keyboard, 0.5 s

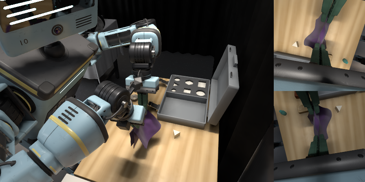R -38 500 431, 22 91 34, 94 -10 -32, 4. L -9 499 507, -1 95 -31, -93 10 35, 3. Base. Camera 667, -4 63 77, 100 7 0

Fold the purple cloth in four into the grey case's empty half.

R> d24 r7 w18 k1 l4 z2 L> d24 r6 w18 k2 l4 z2
